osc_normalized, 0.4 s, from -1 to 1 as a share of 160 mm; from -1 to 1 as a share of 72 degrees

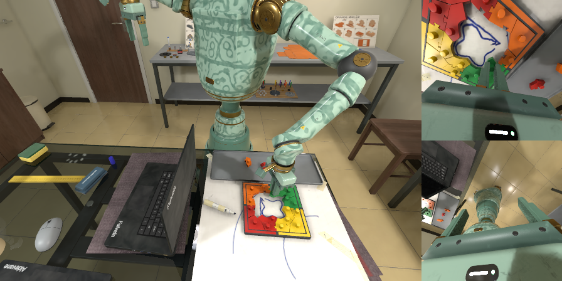R 386 -144 1207, 0 0 -100, 0 -100 0, 110. L 276 502 792, 0 0 -100, -45 -89 0, 11. Base. Camera 734 708 1390, -49 -60 -63, -76 65 -3

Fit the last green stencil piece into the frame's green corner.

[0.000, 0.000, 0.000, 0.000, 0.000, 0.000, -1.00, 0.007, 0.003, -0.025, 0.000, 0.000, -0.003, 0.88, 0.000, 0.000, 0.000]
